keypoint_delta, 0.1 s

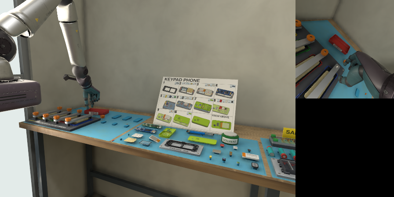R -334 236 1076, 0 100 0, 20 0 98, 23, tips 15 20 124, 15 74 125, 6 43 74, -10 40 66, -21 40 59. Base. Camera 1130, 0 17 99, 100 -2 0

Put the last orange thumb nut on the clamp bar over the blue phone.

R538505555508500496490500507t500500500i500500500m500500499l500500499 B500500500
